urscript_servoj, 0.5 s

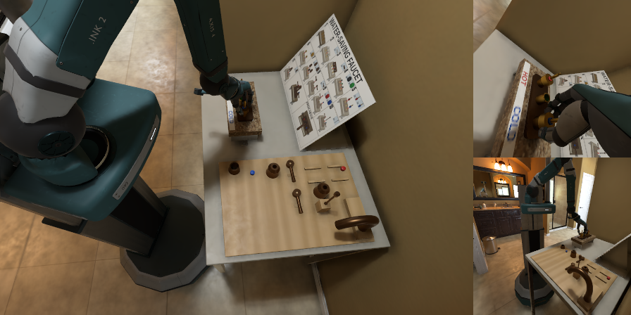R joints -58 45 128 -33 -24, 309 395 123, 25 -6 -97, 23 97 0, 24, tips 15 25 124, 25 65 125, 6 65 125. Torso joints 818. Base. Camera 408 -139 772, -10 46 -88, 97 26 2
servoj([-1.0084, 0.7833, 2.2360, -0.5698, -0.4178])
rq_move(191)
set_thumb([0.015, 0.025, 0.124])
set_index([0.025, 0.065, 0.125])
set_middle([0.006, 0.065, 0.125])
set_torso([0.818])
set_base([0.000, 0.000, 0.0000])

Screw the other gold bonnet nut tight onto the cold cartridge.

servoj([-1.0011, 0.7770, 2.2277, -0.5379, -0.3235])
rq_move(231)
set_thumb([0.018, 0.060, 0.111])
set_index([0.021, 0.046, 0.119])
set_middle([0.005, 0.047, 0.117])
set_base([0.000, 0.000, -0.0001])
